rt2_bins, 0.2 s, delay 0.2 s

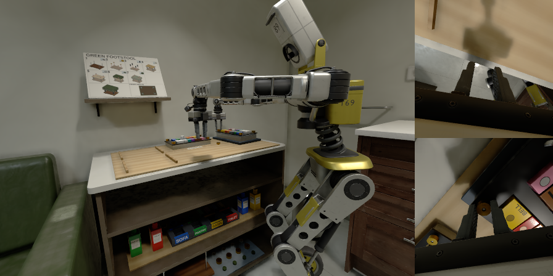R 498 -534 887, 0 0 -100, -99 -16 0, 23. L 517 -4 926, 0 0 -100, -67 -74 0, 31. Base. Camera 318 870 1075, 19 -97 -18, -98 -18 -4

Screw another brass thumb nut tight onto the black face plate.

0 128 128 128 128 128 217 166 128 128 128 128 128 128 183 128 128 128
